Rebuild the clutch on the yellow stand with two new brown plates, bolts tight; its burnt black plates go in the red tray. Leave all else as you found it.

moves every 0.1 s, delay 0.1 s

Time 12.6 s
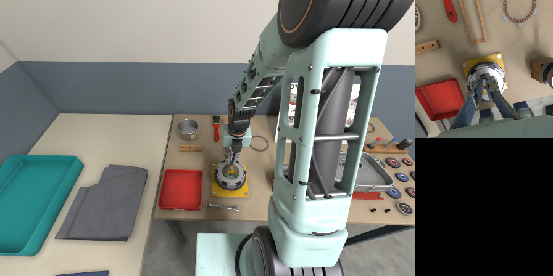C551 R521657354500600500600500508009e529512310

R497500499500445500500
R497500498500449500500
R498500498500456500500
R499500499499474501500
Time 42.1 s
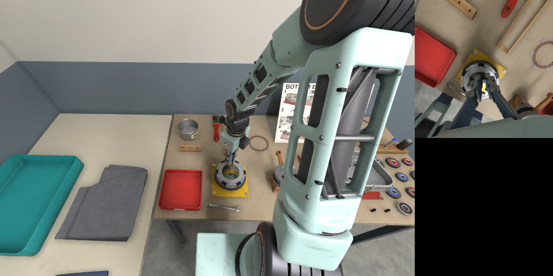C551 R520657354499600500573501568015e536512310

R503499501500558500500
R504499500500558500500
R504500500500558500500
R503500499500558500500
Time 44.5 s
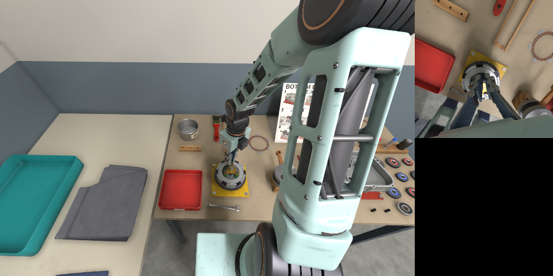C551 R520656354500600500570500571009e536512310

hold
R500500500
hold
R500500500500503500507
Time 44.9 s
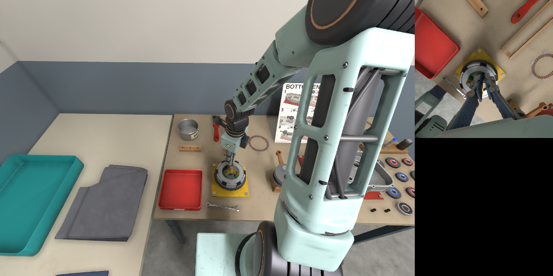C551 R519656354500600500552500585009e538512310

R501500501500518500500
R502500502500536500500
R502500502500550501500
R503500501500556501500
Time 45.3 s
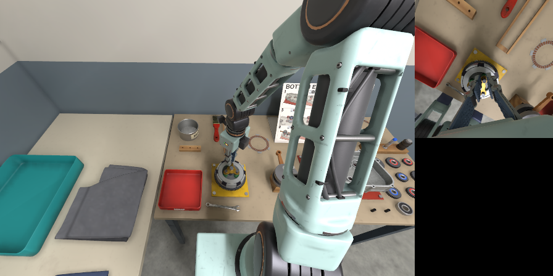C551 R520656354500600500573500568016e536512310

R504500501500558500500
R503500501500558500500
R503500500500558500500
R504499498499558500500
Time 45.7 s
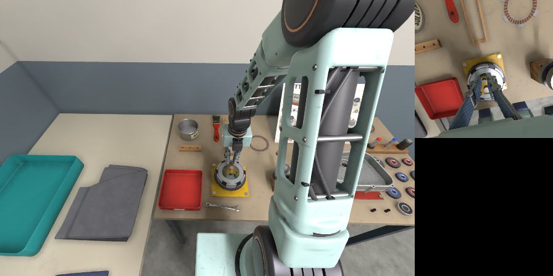C551 R521656355499600500599501488016e529511310

R503499498499558500500
R502500498500554500500
R501501498500533500500
R501500499500511500500
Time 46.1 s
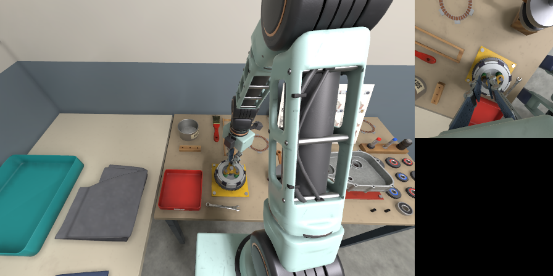C551 R523656354499600499551500414016e522511308

hold
R500500500
R500500500500499500484
R500500500500494500500
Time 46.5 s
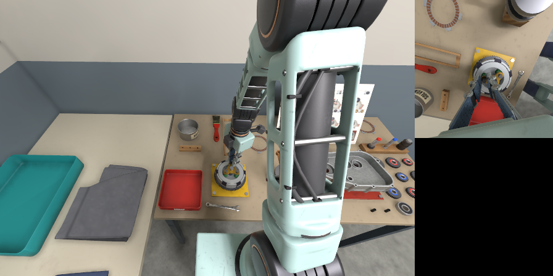C551 R523656354499600499547500412016e522511308

R499500501500486500500
R499500501500470500500
R498500501500455500500
R497500501500448500500
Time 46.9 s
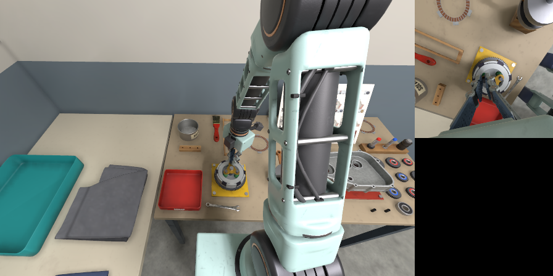C551 R522656354499600500567500426009e524511309

R497499501500446500500
R497499500500445500500
R497499499500445500500
R497499499500445500500
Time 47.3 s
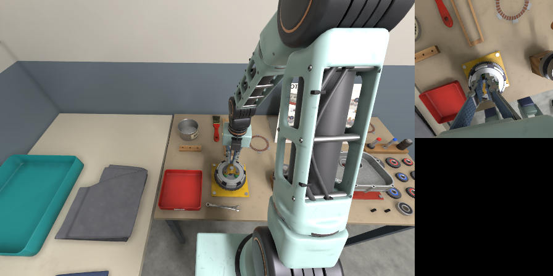C551 R521656355499600499600501498009e530511309

R497499498500445500500
R497500498500450500500
R498500498500457500500
R499500499500474500500
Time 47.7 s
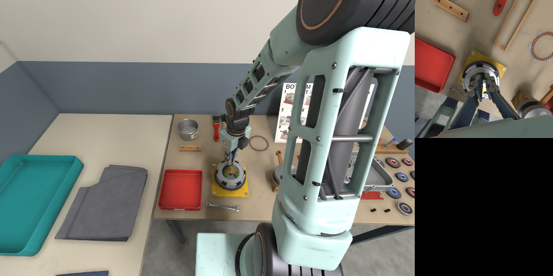C551 R520656354500600500570501571009e536512310

hold
hold
hold
R500492500
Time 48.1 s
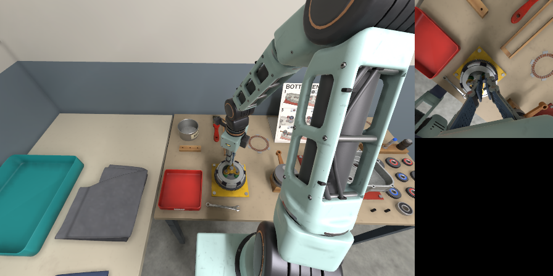C551 R519656354500600500552501585009e537512310

R498483501
R491475506500503500500
R481474512500506500500e497494490
R470483520500509500500e492502504
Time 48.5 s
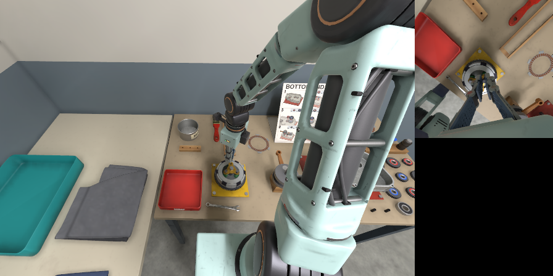C551 R518649355500600500554500584009e537509306

R463497525500512501500e485510518
R460508527500513501500
R459513528500513500500
R461516527501512500500
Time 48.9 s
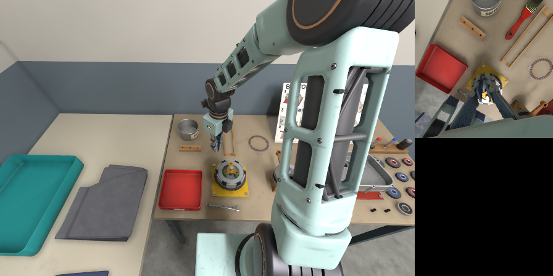C551 R503646365499600499567501574009e531512311

R461518526501512500500
R462518525501512501500
R462518526501512501500
R462520526501512500500
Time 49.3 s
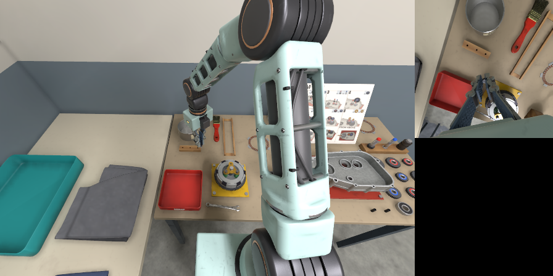C551 R486654376500600499580501560009e520523323

R463523525501512500500
R466526522501511500500
R470527520501509501500
R480526514501506501500
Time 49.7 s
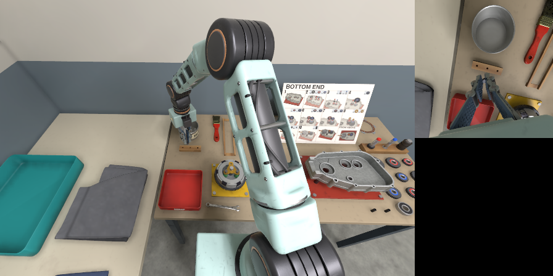C551 R468665388500600498590501544009e506540334

R490521508502503501500
R496511503
hold
R501500500500500500500
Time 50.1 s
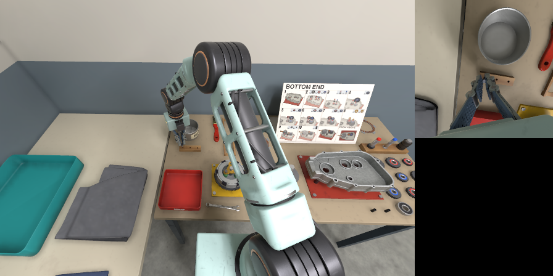C551 R464673391499600500592501540009e503545336

hold
hold
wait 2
R500501499
R500504499
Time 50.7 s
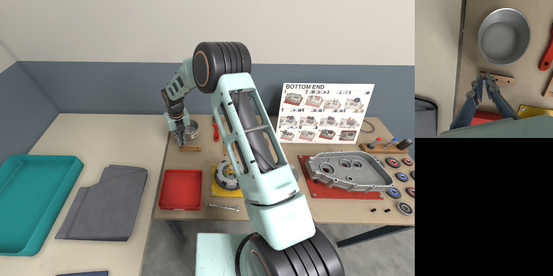C551 R464673391499600500592501540009e503545336

R500506499
R500506499
R501505499
R501505500
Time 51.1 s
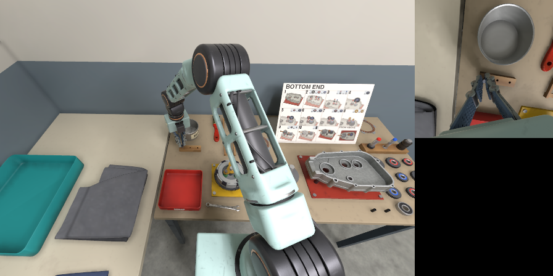C551 R464675390499600500592501540009e503546337

R500505501
R500506500
R500505500
hold
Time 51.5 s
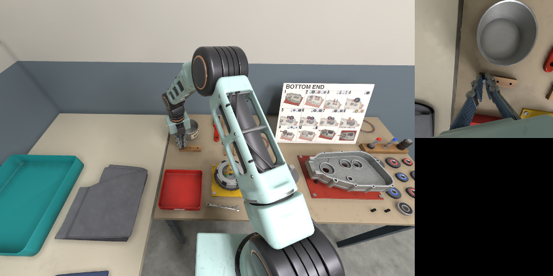C551 R464677390499600500592501540009e502548337

R500500500
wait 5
R500500500500500500510
R499500500500500500507
hold
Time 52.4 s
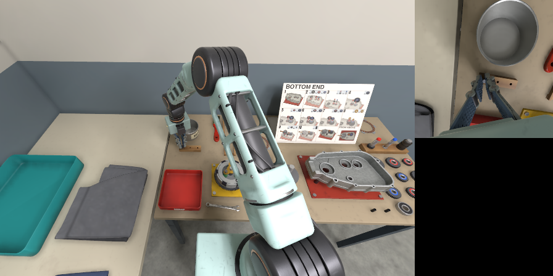C551 R464677390499600500592501540013e502548337

hold
hold
hold
R501489500
R504477497500499500500
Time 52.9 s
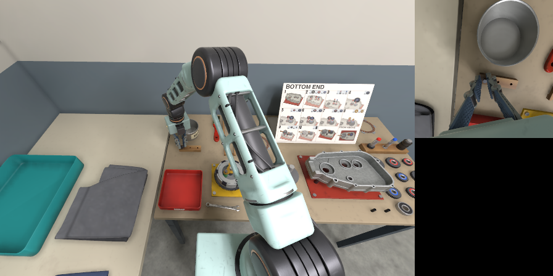C551 R464677390499600500592501540016e502548337

R515469489500496500500
R526467481499493500500
R534470474499491500500
R539475470500490500500
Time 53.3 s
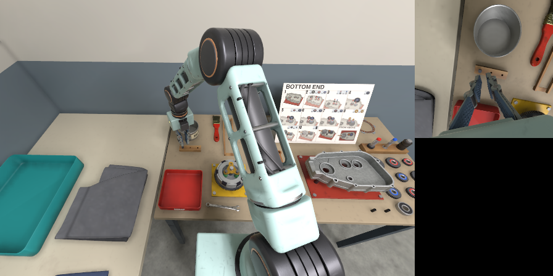C551 R470666386499600500589501545016e508536332

R541480468499490500500
R541483468499489500500
R542485469499489499500
R542486468499489499500
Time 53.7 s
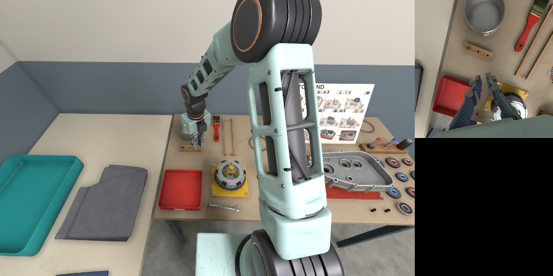C551 R488656372498600500581501558016e520521322

R542487468499489499500
R543488468499488500500
R544490467499488500500
R543492467499489500500
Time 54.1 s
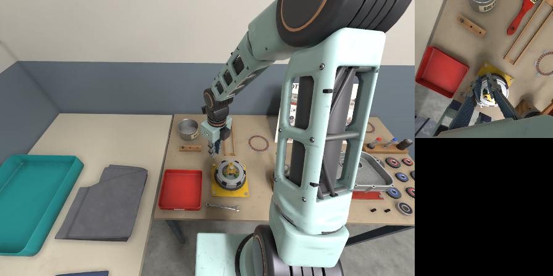C551 R509650357499600501568501573016e534509306

R542498468499489499500
R539505470499490499500
R526513480499493500500
R513518490499496500500
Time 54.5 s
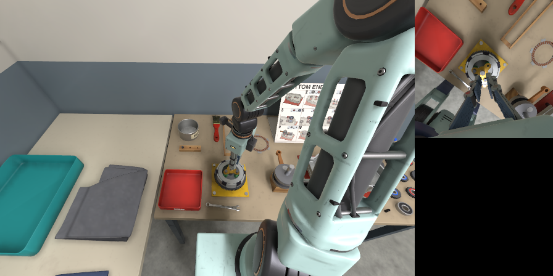C551 R524649344499600500557501582016e539506298

R505519497
R501516499
R499508500
R500502500
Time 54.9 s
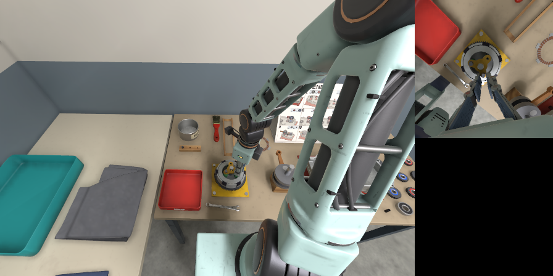C551 R528657342498600499554502584016e541508304

R500500500
hold
R500500500500500500484
R500500500
hold
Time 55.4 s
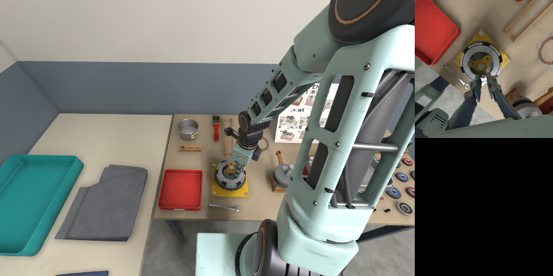C551 R528657342499600499554501584014e541509304

hold
hold
hold
R500500499500498500500
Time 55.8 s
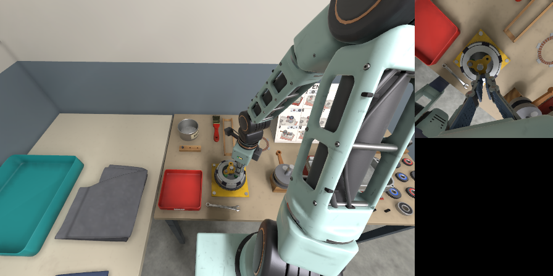C551 R528657342499600499554501584009e541509304

R500500500500490500500
R500500501500481500500
R500500501500471500500
R500500502500464500500
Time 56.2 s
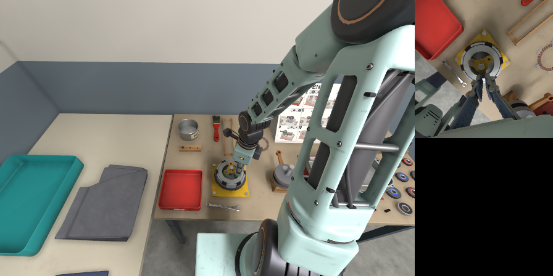C551 R528657342499600499542501591009e542509304

R500500502500461500500
R499500502500460500500
R499500502500460500500
R499500502500463500500
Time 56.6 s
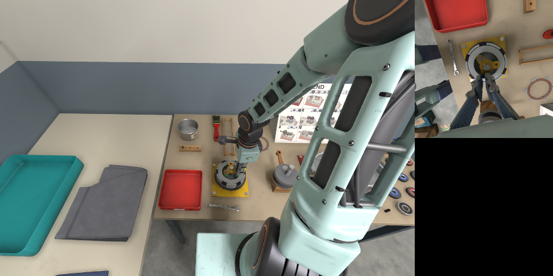C551 R528657343499600499479501598009e548511305

R499500501500477500500
R499500500500492500500
hold
hold
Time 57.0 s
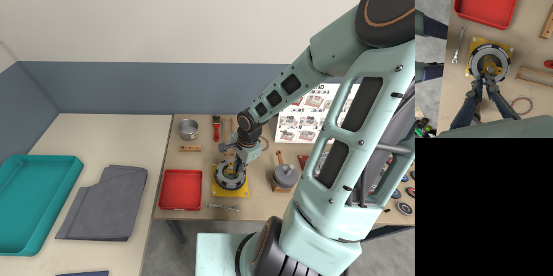C551 R528657344500600499453500588009e550511306

R500500498500518501510
R500500497500538501507
R500500496500550500500
R500500497500556499500
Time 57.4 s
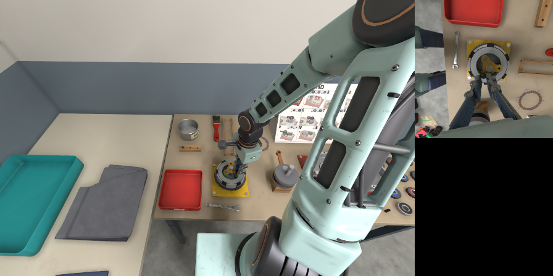C551 R528657343499600499478500598017e548511305

R499500497500558500500
R499499497500557500500
R498499497499558500500
R497500498499558500500
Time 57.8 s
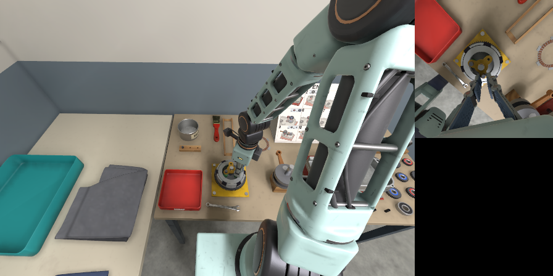C551 R528657341499600500568501573016e538508304

R497500499500558500500
R497500499500554500500
R498500500500533500500
R499500500500511500500
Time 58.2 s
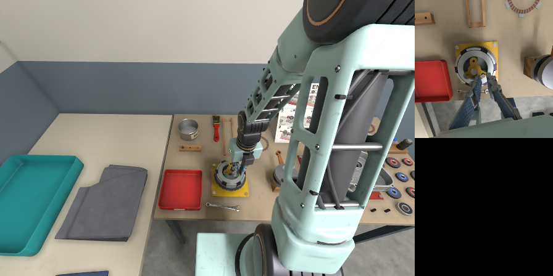C551 R526657341499600500600501507016e532508304

hold
R500500500
R500500500500499500492
R501500500500494500500
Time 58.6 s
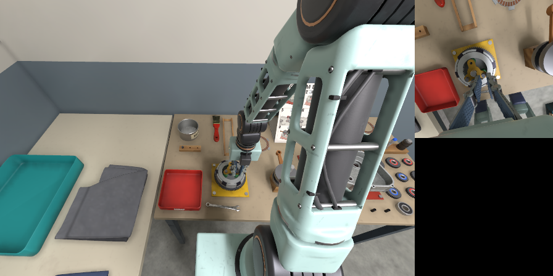C551 R526657341499600500600501497016e531508303

R501500500500486500500
R502500500500470500500
R502500501500455500500
R502500502500447500500
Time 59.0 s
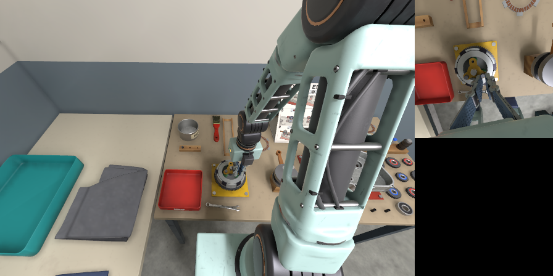C551 R527657341499600500598501521009e533508304

R502500502500445500497
R501500503500444500500
R501500503501445500500
R500500503501445500500
